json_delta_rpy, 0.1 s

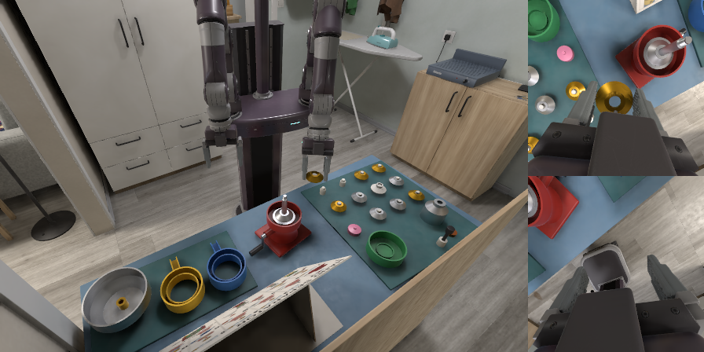R 310 -244 211, 14 -3 -99, -21 -98 0, 94. L 439 25 186, 38 -16 -91, -40 -92 0, 57. Base. Camera 1025 -317 740, -74 21 -64, 29 96 -1

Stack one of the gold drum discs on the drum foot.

{"left": {"position": {"x": 8.1, "y": -16.9, "z": 9.7}, "rotation": {"roll": -0.2, "pitch": -0.4, "yaw": -1.6}, "grip": 0.56}}
